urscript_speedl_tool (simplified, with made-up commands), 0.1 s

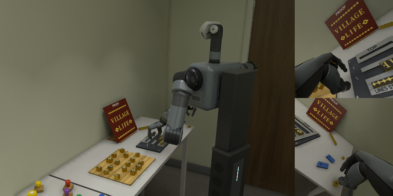R 357 687 2013, -1 100 1, -90 -2 44, 16, tips 17 31 124, 25 63 125, 6 63 125, -13 41 67. L 56 724 1619, -4 100 0, 97 4 -22, 17, tips 16 -23 124, 25 -69 125, 6 -44 72, -13 -40 65. Base. Camera 1613, 1 27 96, 100 -2 0

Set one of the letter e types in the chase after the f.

right: speedl(in_tool([0.000, 0.000, 0.000, 0.00, 0.00, 0.00]), a=5)
right: rq_move(213)
right: set_thumb([0.000, 0.000, 0.000])
right: set_index([0.000, 0.000, 0.000])
right: set_middle([0.000, 0.000, 0.000])
right: set_ring([0.000, 0.000, 0.000])
left: speedl(in_tool([-0.225, -0.027, 0.005, -0.01, -0.04, 0.10]), a=5)
left: rq_move(211)
left: set_thumb([0.000, 0.000, 0.000])
left: set_index([0.000, 0.000, 0.000])
left: set_middle([0.000, 0.000, 0.000])
left: set_ring([0.000, 0.000, 0.000])
set_base([0.000, 0.000, 0.00])
